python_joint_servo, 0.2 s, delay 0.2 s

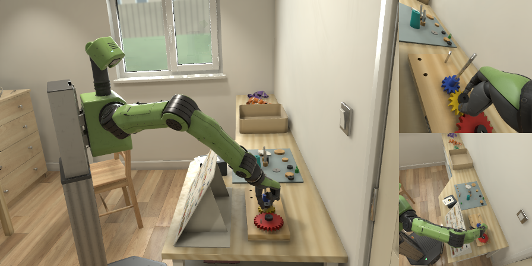R joints -50 119 87 8 115, 515 -481 67, 1 1 -100, 99 10 1, 11, tips 14 29 125, 16 66 125, 6 45 70, -10 42 62. Torso joints 620. Base. Camera -103 -1413 737, 35 88 -32, 92 -39 -6
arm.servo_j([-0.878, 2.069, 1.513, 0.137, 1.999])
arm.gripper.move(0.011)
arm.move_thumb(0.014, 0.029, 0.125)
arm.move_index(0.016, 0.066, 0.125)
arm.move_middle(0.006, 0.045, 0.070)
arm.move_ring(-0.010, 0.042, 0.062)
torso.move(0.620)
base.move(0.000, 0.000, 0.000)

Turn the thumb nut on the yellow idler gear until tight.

arm.servo_j([-0.881, 2.071, 1.511, 0.140, 2.002])
arm.gripper.move(0.019)
arm.move_thumb(0.015, 0.024, 0.125)
arm.move_index(0.016, 0.071, 0.125)
arm.move_middle(0.006, 0.045, 0.069)
